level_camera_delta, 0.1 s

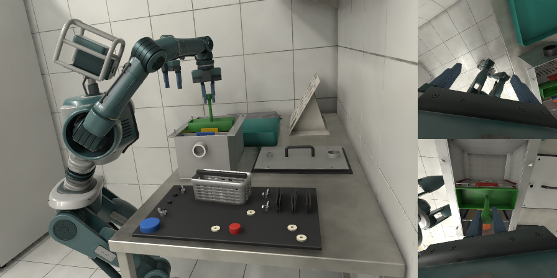R -18 197 1251, 1 100 -2, 100 -1 2, 21. L -192 162 1575, 0 100 0, 59 0 -81, 110. Base. Camera 464, -3 27 96, 99 10 0

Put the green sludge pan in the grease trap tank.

R500510500500500500479 B500500500
